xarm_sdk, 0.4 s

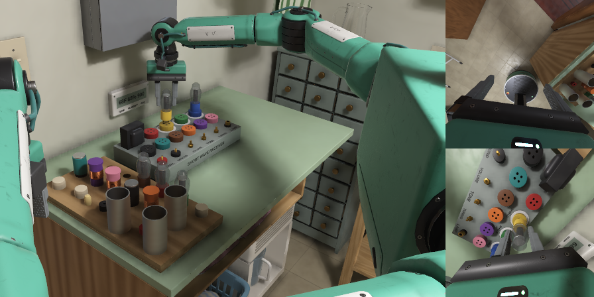R 619 -641 1041, 0 0 -100, 95 30 0, 36. L 622 135 1165, 0 0 -100, 0 -100 0, 110. Base. Camera 310 555 1572, 9 -87 -49, -99 -14 6
right.set_servo_cartesian([619.3, -641.2, 1041.0, -179.9, -0.3, 107.3])
right.set_gripper_position(277)
left.set_servo_cartesian([622.4, 135.0, 1164.8, -179.9, 0.1, 0.0])
left.set_gripper_position(850)
base.move(0.0, 0.0, 0.0)

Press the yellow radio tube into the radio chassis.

right.set_servo_cartesian([618.6, -640.8, 1035.9, -179.9, -0.4, 106.8])
right.set_gripper_position(5)
left.set_servo_cartesian([622.3, 135.2, 1164.8, -180.0, 0.0, 0.0])
